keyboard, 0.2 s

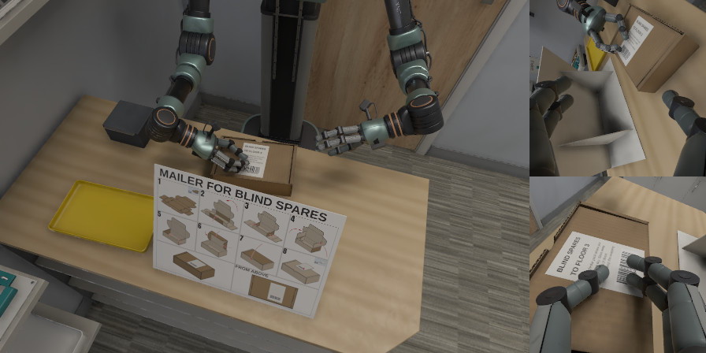R -52 821 573, 86 49 -12, 2 -28 -96, 19, tips 0 -18 145, 12 18 146, -12 17 146. L 168 719 543, -88 47 -6, 42 83 37, 103, tips 0 60 145, 12 -59 147, -12 -60 147. Base. Camera 905, 1 84 53, 100 -1 0

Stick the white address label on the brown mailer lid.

R> r8 L> w1
